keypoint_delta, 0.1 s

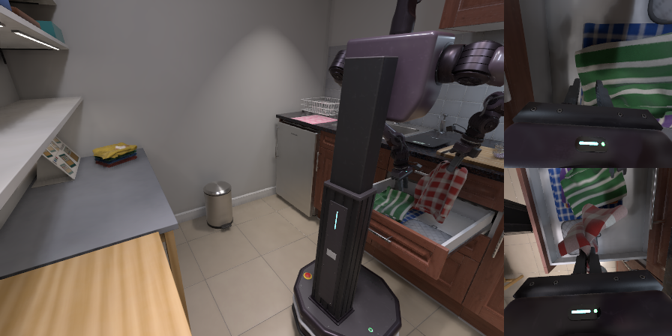R 835 414 939, -15 98 16, 88 6 47, 5. L 826 636 1190, 30 95 -3, -86 25 -45, 29. Base. Camera 1356, -1 39 92, 100 2 0

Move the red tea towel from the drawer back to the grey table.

R500500500504500502496500498 L484473507502498485503500485 B500500500
